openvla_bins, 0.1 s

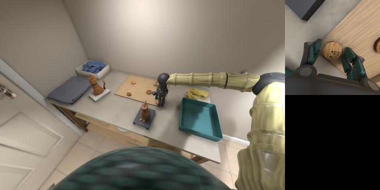R 146 52 816, 0 69 72, -17 -71 68, 71. Base. Head 4 46. Camera 657, 0 -69 -72

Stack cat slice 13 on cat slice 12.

128 128 128 128 129 127 162 128 128 128 128 128
